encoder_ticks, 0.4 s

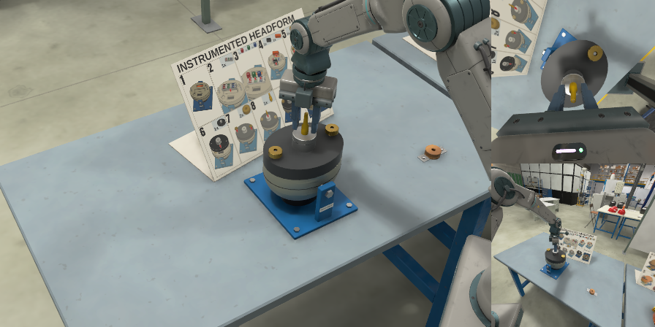R joints 20 37 -10 92 7 52 50, 551 -258 218, 0 -1 -100, -99 -12 0, 30. Torso joints 597. Base. Camera 201 786 1079, 32 -68 -66, -90 -43 1
2280,2469,1931,3095,2133,2635,2613,30,597,0,0,2048

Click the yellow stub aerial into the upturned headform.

2271,2396,1919,3090,2120,2711,2620,30,597,0,0,2048
